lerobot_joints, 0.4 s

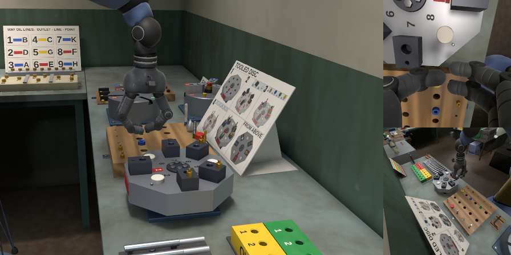R joints 17 130 -24 123 -67 30 -43, 414 -670 957, -3 1 -100, -92 39 3, 2, tips 0 -13 158, 15 12 160, -15 11 160. Torso joints 497. Camera -167 -1609 1356, 59 74 -33, 79 -61 3
{"j1.pos": 16.6, "j2.pos": 129.5, "j3.pos": -24.1, "j4.pos": 122.7, "j5.pos": -67.1, "j6.pos": 30.2, "j7.pos": -42.9, "grip.pos": 2, "thumb_x.pos": 0.0, "thumb_y.pos": -13.2, "thumb_z.pos": 158.2, "index_x.pos": 15.2, "index_y.pos": 11.9, "index_z.pos": 159.8, "middle_x.pos": -15.2, "middle_y.pos": 11.4, "middle_z.pos": 159.6, "t1.pos": 496.6}

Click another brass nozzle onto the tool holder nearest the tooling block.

{"j1.pos": 11.8, "j2.pos": 127.1, "j3.pos": -14.3, "j4.pos": 131.7, "j5.pos": -65.2, "j6.pos": 28.1, "j7.pos": -28.4, "grip.pos": 2, "thumb_x.pos": 0.0, "thumb_y.pos": -13.3, "thumb_z.pos": 158.2, "index_x.pos": 15.2, "index_y.pos": 12.6, "index_z.pos": 159.8, "middle_x.pos": -15.2, "middle_y.pos": 11.0, "middle_z.pos": 159.8, "t1.pos": 497.2}
